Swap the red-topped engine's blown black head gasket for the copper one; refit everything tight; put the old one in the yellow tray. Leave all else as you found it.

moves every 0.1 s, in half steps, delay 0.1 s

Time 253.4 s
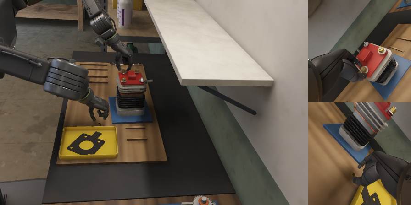C533 R462677485499600500594501534016t513519604i513560605m505536562r491534556l482533550e452595413 L481638525500600500400500507011t513477605i513444605m505463562r492466556l482467550e415562581

L516474504500468500500
L522486504500460500500
L524492504500456500500
L526494505500456498500
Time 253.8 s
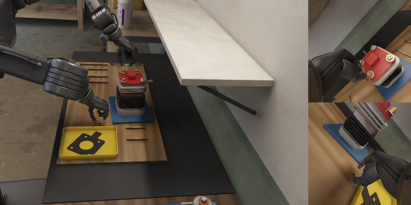C533 R462677485499600500594501534016t513519604i513560605m505536562r491534556l482533550e452595413 L485633526499600500401499488011t513477605i513444605m505463562r492466556l482467550e418560577

L526494505500456498500
L524494504500458498500e521500456
L524494504500458500500
L524494504500458500500
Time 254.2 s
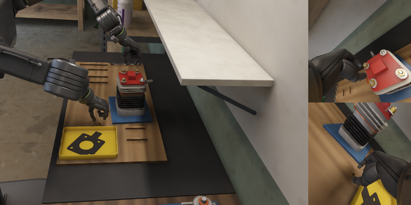C533 R462677485499600500594501534016t513519604i513560605m505536562r491534556l482533550e452595413 L490632526500600500408500461011t513477605i513444605m505463562r492466556l482467550e421560570

L524494504500458500500
L522494504500462498500
L518496504502468498500
L510498503
